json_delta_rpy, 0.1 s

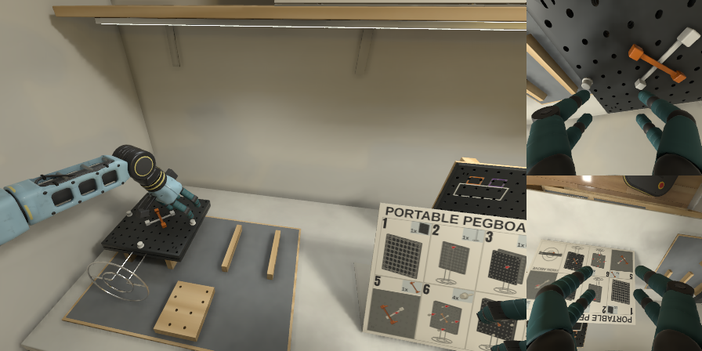R 382 -213 1155, 32 11 -94, -32 95 0, 55, tips 19 -36 131, 19 35 131, -19 36 131, -19 -36 131. L 570 452 998, 43 -8 -90, 14 99 -2, 63, tips 19 40 131, 19 -40 131, -19 -40 131, -19 40 131. Base. Head 21 34. Camera 136 33 1486, 77 30 -57, 36 -93 0

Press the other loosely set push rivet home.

{"right": {"grip": 0.50}}
